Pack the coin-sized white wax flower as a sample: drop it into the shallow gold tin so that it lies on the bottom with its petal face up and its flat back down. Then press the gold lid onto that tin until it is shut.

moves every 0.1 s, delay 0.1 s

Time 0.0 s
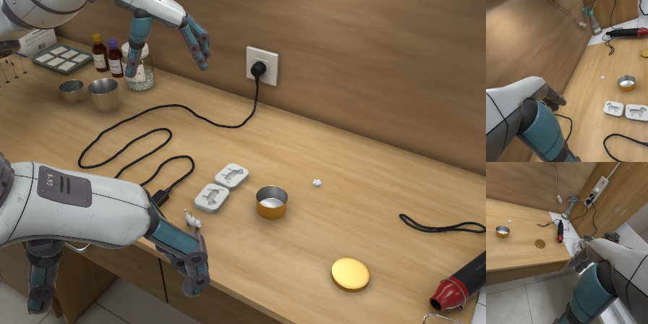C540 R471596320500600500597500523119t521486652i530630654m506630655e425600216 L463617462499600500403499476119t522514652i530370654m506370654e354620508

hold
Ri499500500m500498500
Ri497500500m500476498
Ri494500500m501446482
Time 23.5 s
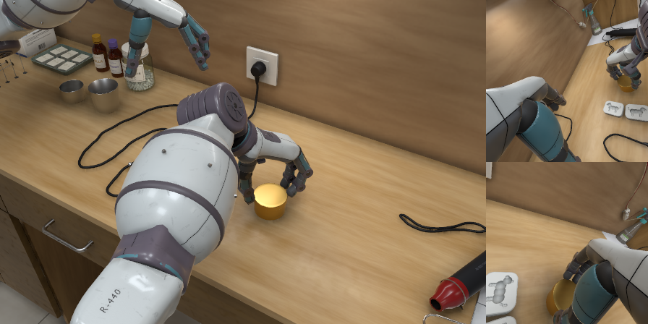C540 R516658418501600501593499537060t520515653i530594654m506597655e459608295 L463617462499600500403499476119t522514652i530370654m506370654e354620508

hold
Rt501506500
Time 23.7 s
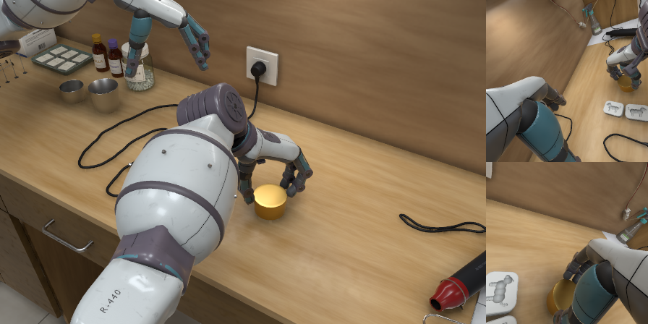C540 R516659418501600501593499537060t520515653i530594654m506597655e459608295 L463617462499600500403499476119t522514652i530370654m506370654e354620508

hold
Rt501504500i500498500
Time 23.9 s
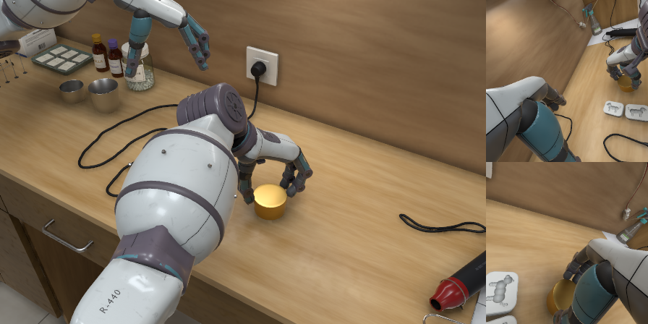C540 R516658418501600501593499537060t521515653i530594654m506597655e459608295 L463617462499600500403499476119t522514652i530370654m506370654e354620508

Rt500501500i500499500m500499500
Rt499500500i500501500m500501500
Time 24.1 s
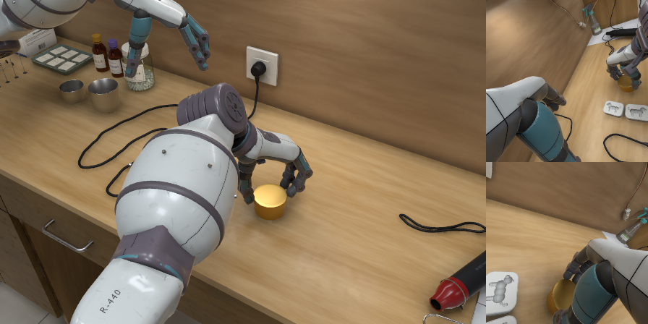C540 R516659418501600501593499537060t521515653i530594654m506597655e459608295 L463617462499600500403499476119t522514652i530370654m506370654e354620508

Rt499499500
Ri500501500m500501500
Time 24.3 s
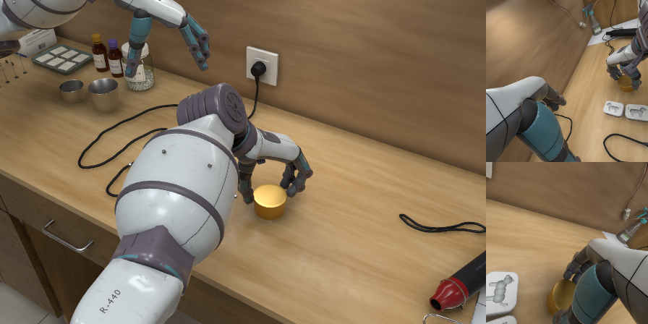C540 R516659418501600501593499537062t520514653i530595654m506598655e459608295 L463617462499600500403499476119t522514652i530370654m506370654e354620508

Rt500499500i500501500m500501500
Rt500497500i500503500m500503500
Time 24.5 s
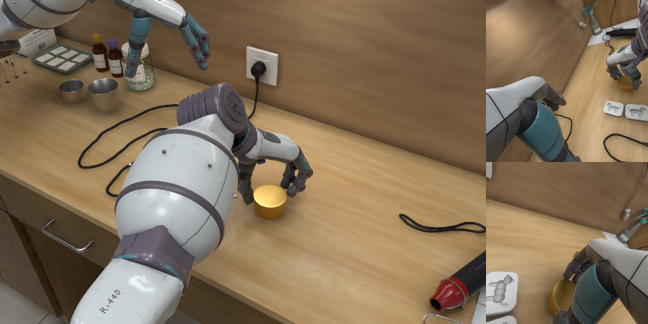C540 R516659418501600501593499537063t520513653i530596654m506598655e459608295 L463617462499600500403499476119t522514652i530370654m506370654e354620508

Rt500497500m500503500
Rt500499500i500504500m500503500
Rt501501500i500504500m500502500
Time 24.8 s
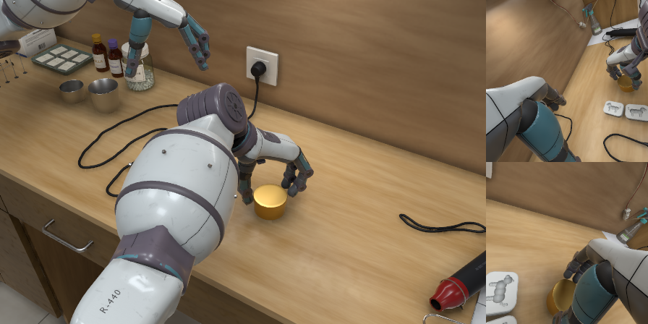C540 R516658418501600501593499537068t520511653i530599654m506601655e459608295 L463617462499600500403499476119t522514652i530370654m506370654e354620508

R500499500t501502500
R500497500t501502500
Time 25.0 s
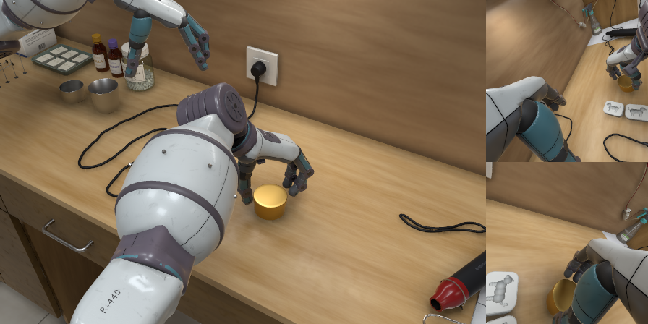C540 R516658418501600501593499537069t521512653i530601654m506602655e459608295 L463617462499600500403499476119t522514652i530370654m506370654e354620508

R500493500
R500491500
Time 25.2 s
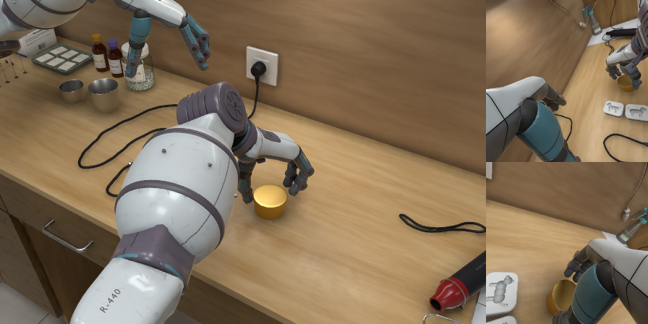C540 R516658418501600501593499537068t521513653i530602654m506602655e459608295 L463617462499600500403499476119t522514652i530370654m506370654e354620508

R501491499
R503495496
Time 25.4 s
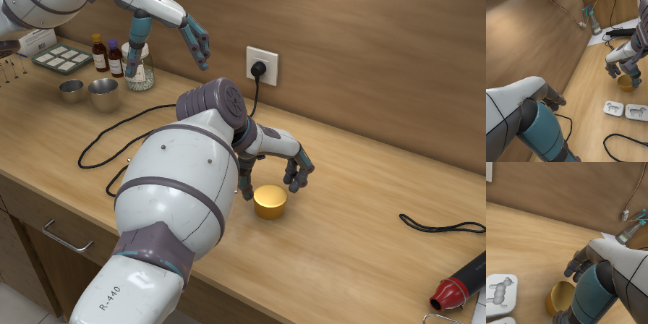C540 R516655418501600501593499537068t521513653i530602654m506602655e460607295 L463617462499600500403499476119t522514652i530370654m506370654e354620508

R506498493t500501500
R505500494
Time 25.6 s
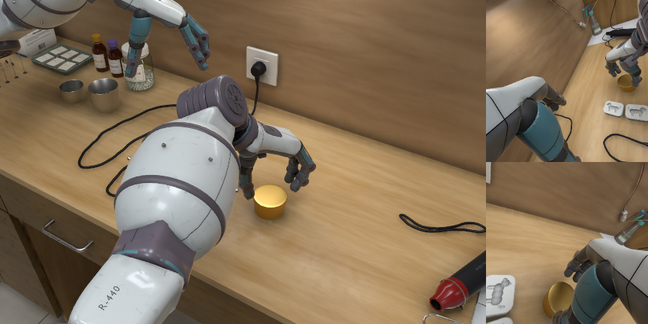C540 R516655417501600501593499537068t521513653i530602654m506602655e460606295 L463617462499600500403499476119t522514652i530370654m506370654e354620508

hold
hold
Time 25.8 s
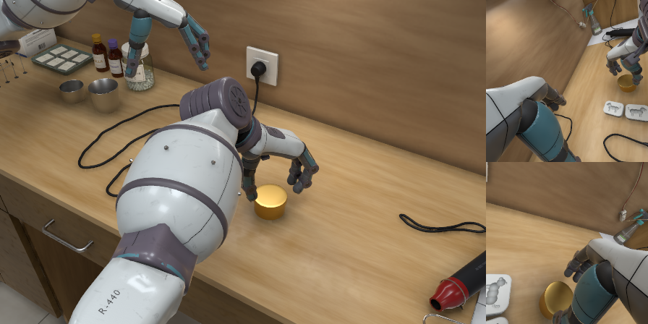C540 R517655416501600501593499537068t521513653i530602654m506602655e460606294 L463617462499600500403499476119t522514652i530370654m506370654e354620508

hold
Rt500504500i500496500m500496500
Rt500507500i500493500m500493500
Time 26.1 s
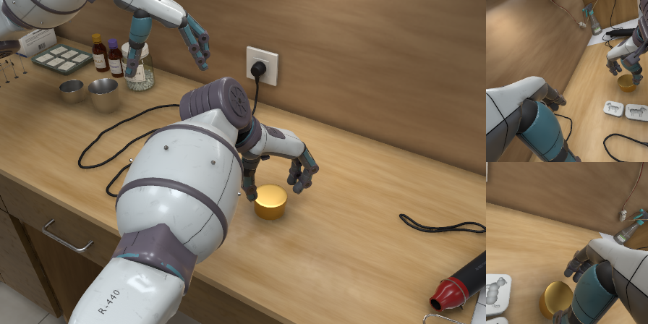C540 R517655416501600501593499537067t521514653i530602654m506602655e460606294 L463617462499600500403499476119t522514652i530370654m506370654e354620508

Rt500510500i500490500m500490500
Rt500511500i500489500m500489500
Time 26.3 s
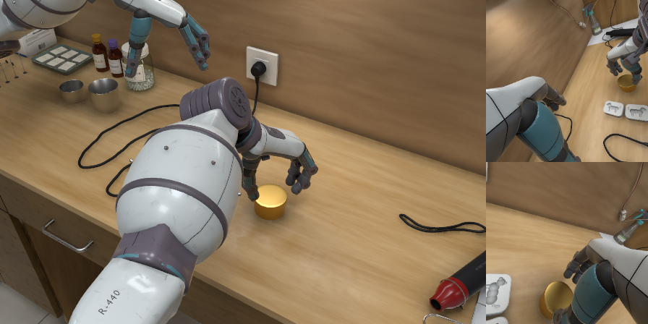C540 R517655416501600501593499537055t521520653i530595654m506595655e460606294 L463617462499600500403499476119t522514652i530370654m506370654e354620508

Rt500510500i500489500m500489500
Rt500509500i500489500m500489500
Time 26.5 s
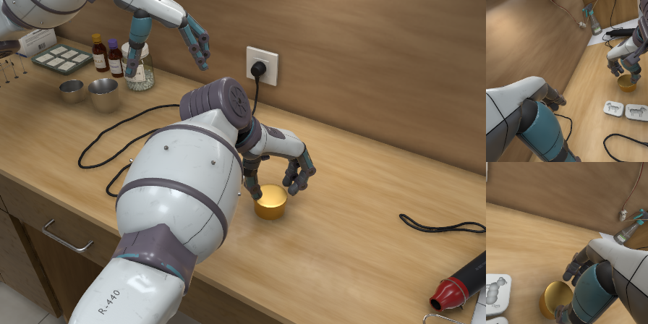C540 R517655416501600501593499537041t521527653i530588655m506588655e460606294 L463617462499600500403499476119t522514652i530370654m506370654e354620508

Rt500509500i500489500m500489500
Rt500510500i500495500m500494500
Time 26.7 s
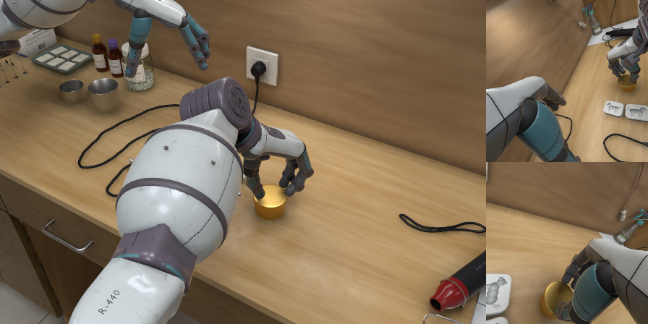C540 R517655416501600501593499537029t521532653i530581655m506581655e460606294 L463617462499600500403499476119t522514652i530370654m506370654e354620508

Rt500505500i500495500m500495500
Rt500504499i500495499m500497499
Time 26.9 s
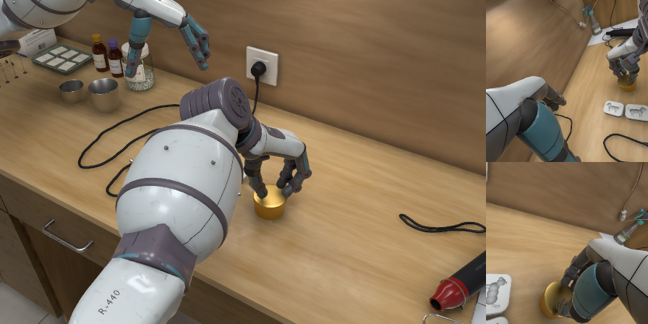C540 R517655416501600501593499537022t521536653i530579655m506578655e460606294 L463617462499600500403499476119t522514652i530370654m506370654e354620508

Rt500499500i500499500m500498500
R500502500t499500500i499500500
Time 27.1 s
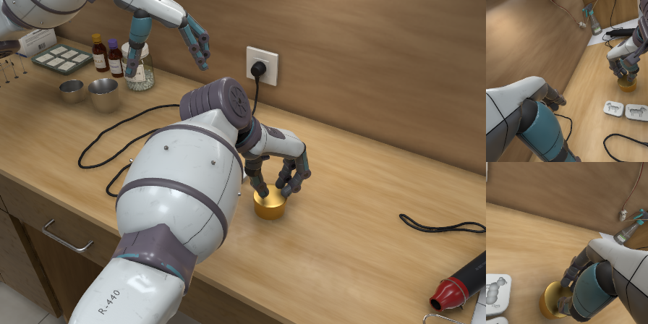C540 R517655416501600501593499537017t522538653i530575654m506576654e460606294 L463617462499600500403499476119t522514652i530370654m506370654e354620508

R500505500t501508498i500496499m500497499
R500507500t500501500i500500501m500501500
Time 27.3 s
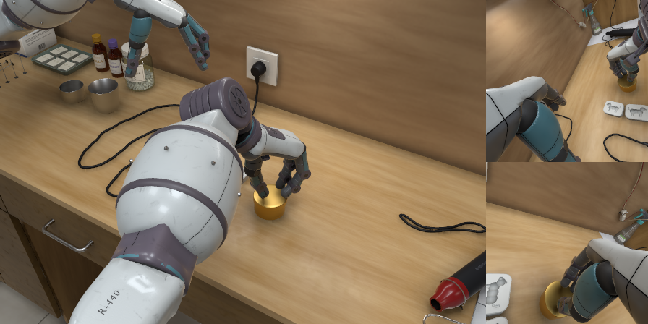C540 R517655416501600501593499537018t521537653i530576654m506576655e460606294 L463617462499600500403499476119t522514652i530370654m506370654e354620508

R500507500t500501500i501500500m500500499
R500509500t500504499i500498499m500499499
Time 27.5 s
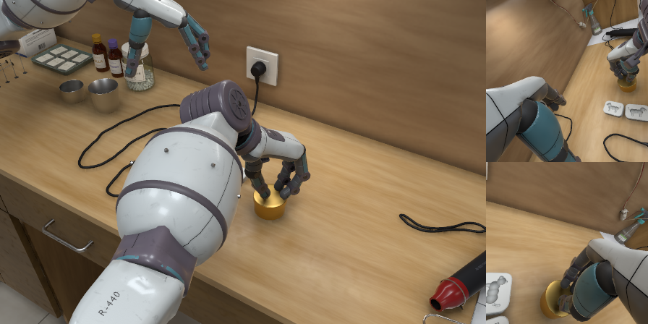C540 R517656416501600501593499537013t522541652i530573654m506576654e460607294 L463616462499600500403499476119t522514652i530370654m506370654e354620508

R500512500
R500514500
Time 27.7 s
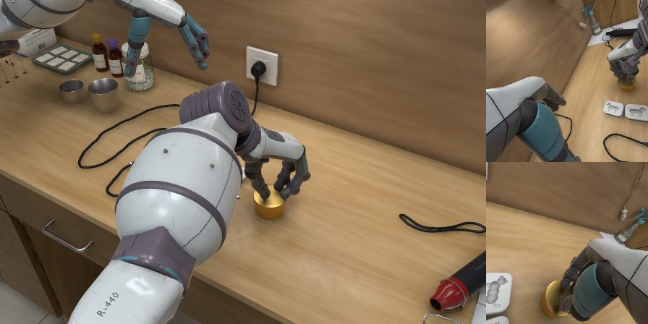C540 R517656416501600501593499537012t521542652i530573654m506575653e460607294 L463616462500600500403500476119t522514652i530370654m506370654e354620508

R501515499t501505499i500497499
R501516499t501505499m500499500
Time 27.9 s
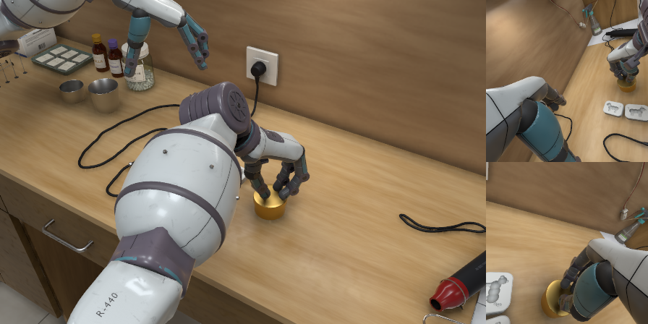C540 R517656416501600501593499537010t521542652i530573653m506574653e460607294 L463616462500600500403500476119t522514652i530370654m506370654e354620508

hold
R502517500
R502518500
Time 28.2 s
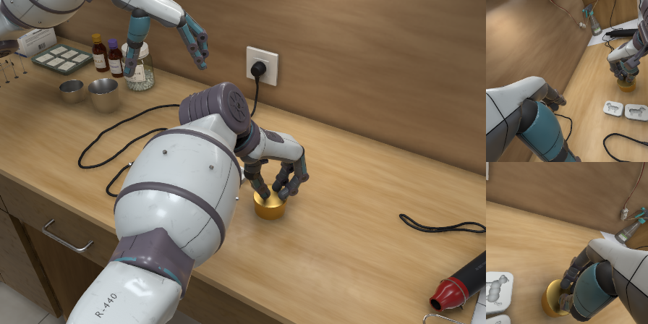C540 R517657416500600501593499537008t521543651i530571653m506573653e460607294 L463616462500600500403500476119t522514652i530370654m506370654e354620508

hold
hold
Rt501503500
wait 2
R502512500
R502504500t501502500
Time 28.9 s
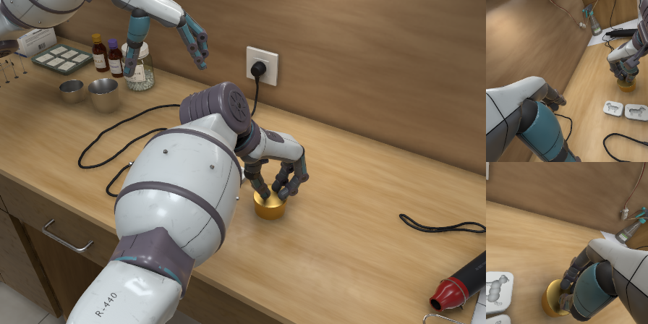C540 R517657416500600501593500537008t521544651i530571653m506573653e460607294 L463616462500600500403500476119t522514652i530370654m506370654e354620508

R502494500i500501500m500501500
R502485500t500496502i500506502m500503501
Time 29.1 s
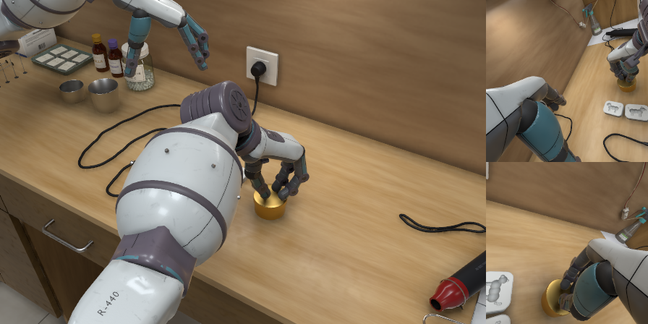C540 R517656416500600500593500537007t522544652i530571653m506573653e460607294 L463617462499600500403499476119t522514652i530370654m506370654e354620508

R500485500
Rm500502501
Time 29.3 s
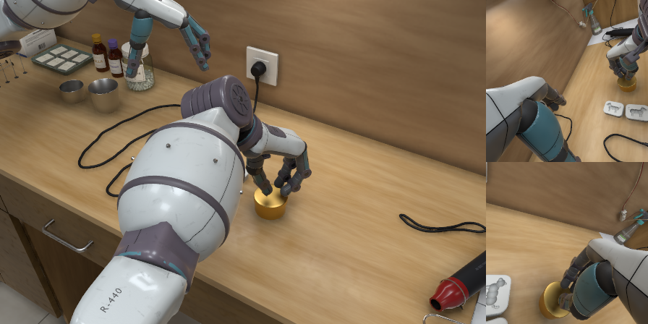C540 R517652416501600501593499537014t521541653i530575654m506575654e460605294 L463617462499600500403499476119t522514652i530370654m506370654e354620508

hold
hold
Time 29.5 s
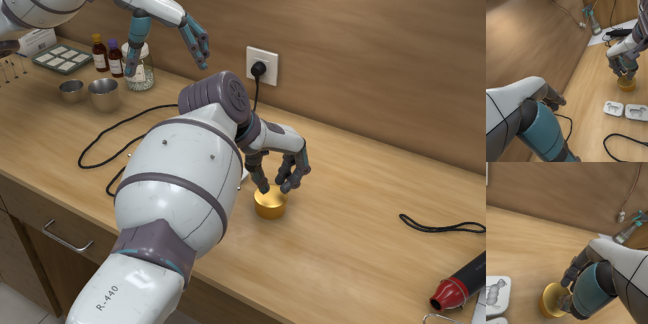C540 R517652416501600501593499537016t521540653i530576655m506576654e460605294 L463616462500600500403499476119t522514652i530370654m506370654e354620508

R500490500t500498500i500502500m500502500
R497477499t500495500i500505500m500506500
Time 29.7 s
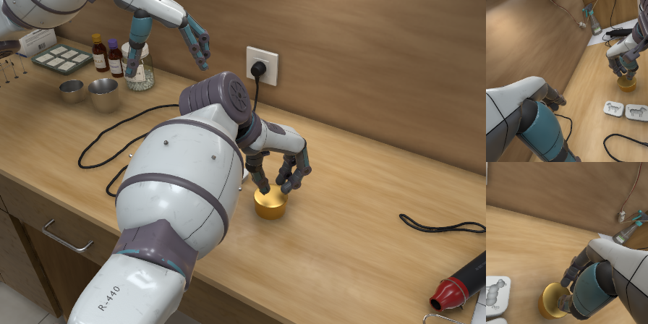C540 R517652416501600500593499537016t521540654i530576655m506576654e460605294 L463617462499600500403499476119t522514652i530370654m506370654e354620508

R488463495t500491500i500508500m500509500
R479459492t500490500i500510500m500510500
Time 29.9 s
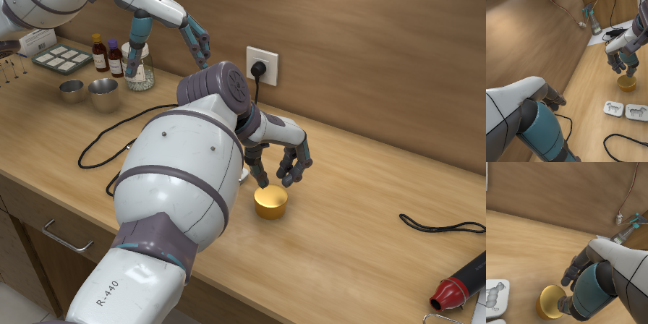C540 R516646415501600501593499537023t521537653i530580655m506580654e461603293 L463617462499600500403499476119t522514652i530370654m506370654e354620508

R471460489t500489500i500511500m500511500
R468466487t500489500i500511500m500511500 L500500500
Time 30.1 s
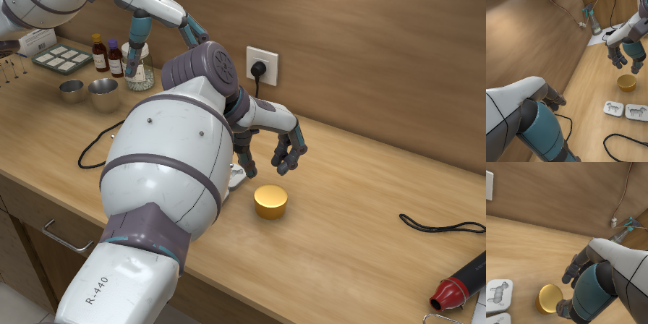C540 R511637414502600501593498537036t521530654i530586655m506587654e462599291 L463616462499600500403499476119t522514652i530370654m506370654e354620508

R472475489t500488500i500511500m500511500
R480482492t500488500i500511500m500511500
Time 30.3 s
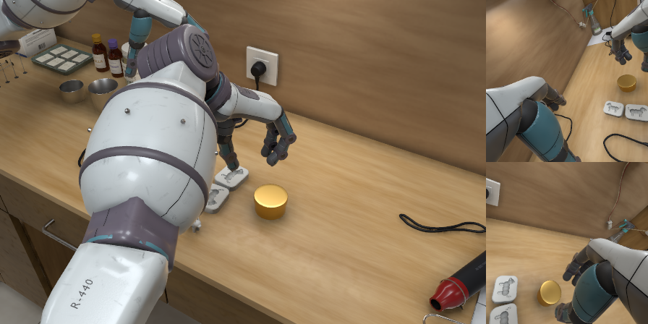C540 R504631411502600501593498537050t521523654i530593655m506594654e462596287 L463616462499600500403499476119t522514652i530370654m506370654e354620508

R490491496t500489500i500511500m500511500
Rt500489500i500511500m500511500
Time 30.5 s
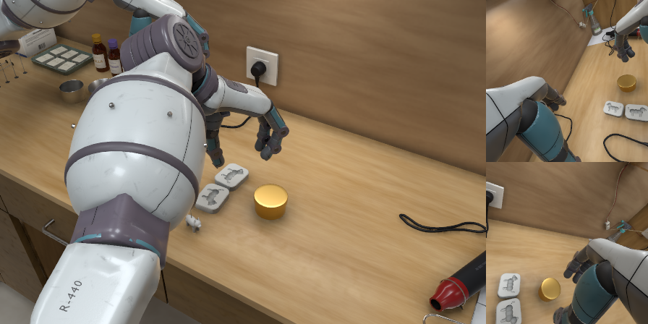C540 R501627409502600501593498537064t521516654i530600655m506601654e462594285 L463616462499600500403499476119t522514652i530370654m506370654e354620508

Rt500489500i500511500m500511500
Rt500489500i500511500m500511500
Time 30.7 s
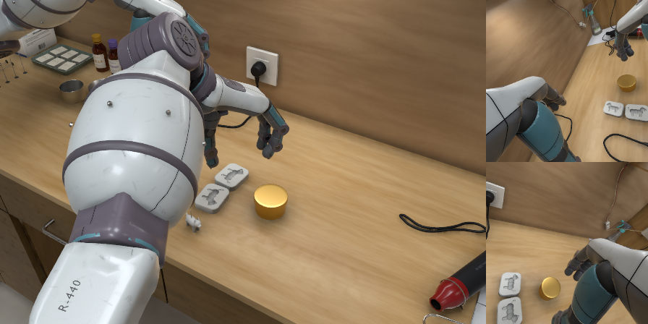C540 R501627409501600501593499537082t521507654i530609655m506610654e462594285 L463617462499600500403499476119t522514652i530370654m506370654e354620508

Rt500489500i500511500m500511500
Rt500489500i500510500m500510500
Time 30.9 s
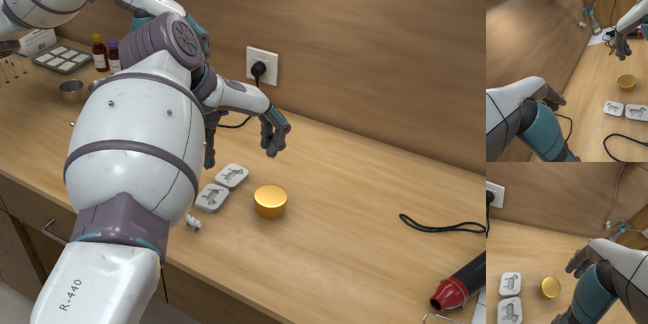C540 R501627409501600501593499537092t521502654i530615655m506615654e462594285 L463616462499600500403499476119t522514652i530370654m506370654e354620508

Rt501489499i500510500m500510500
Rt501490498m500510500
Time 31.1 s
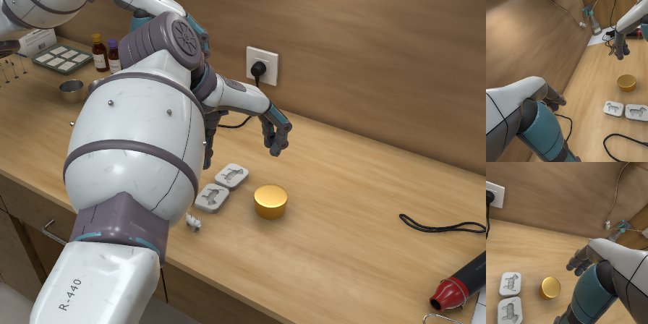C540 R501627409501600501593499537107t521494654i530622655m506622654e462594285 L463616462499600500403499476119t522514652i530370654m506370654e354620508

Ri500506499
hold
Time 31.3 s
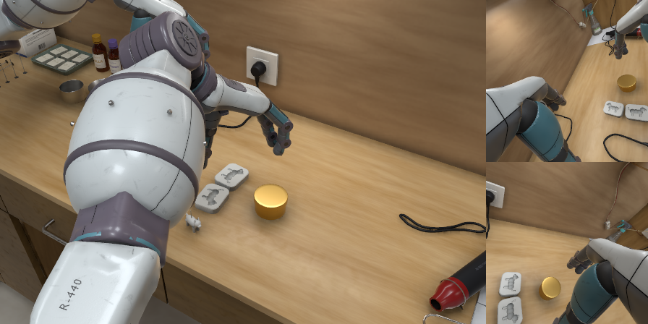C540 R501627409501600501593499537119t522488652i530627654m505628654e462594285 L463616462499600500403499476119t522514652i530370654m506370654e354620508

hold
hold
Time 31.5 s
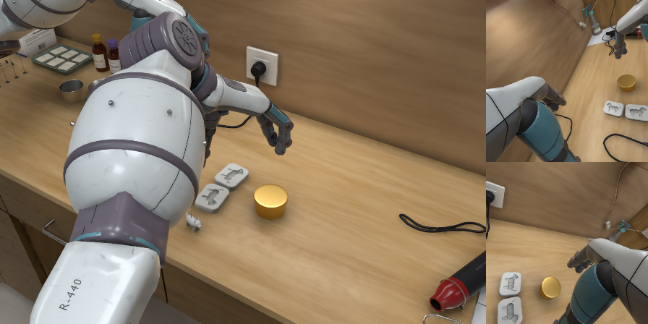C540 R501627409501600501593499537119t522487652i530629654m505630654e462594285 L463616462499600500403499476119t522514652i530370654m506370654e354620508

hold
hold
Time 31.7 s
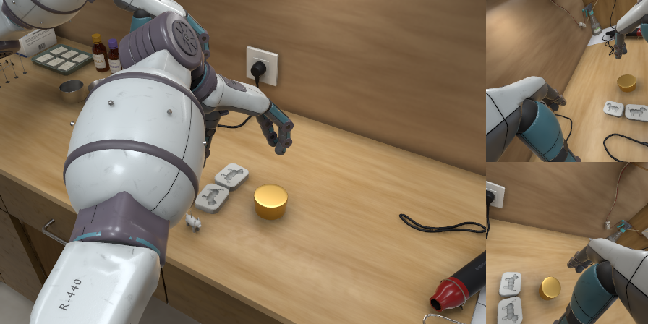C540 R501627409501600501593499537119t522486652i530628654m505630654e462594285 L463616462499600500403499476119t522514652i530370654m506370654e354620508

hold
hold
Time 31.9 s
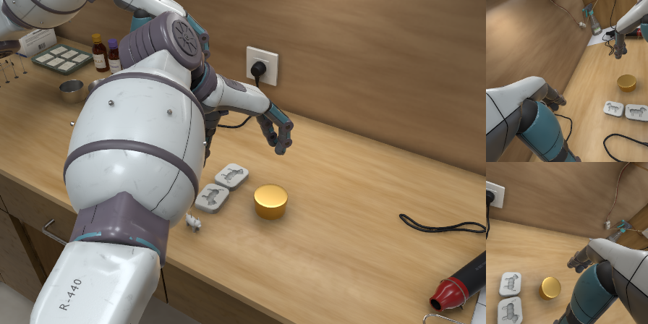C540 R501627409501600501593499537119t522486652i530628654m505630654e462594285 L463616462499600500403499476119t522514652i530370654m506370654e354620508

hold
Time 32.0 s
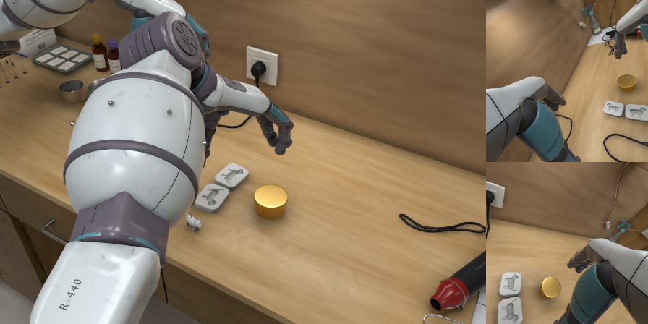C540 R501627409501600501593499537119t522486652i530628654m505630654e462594285 L463616462499600500403499476119t522514652i530370654m506370654e354620508

hold
hold
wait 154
done
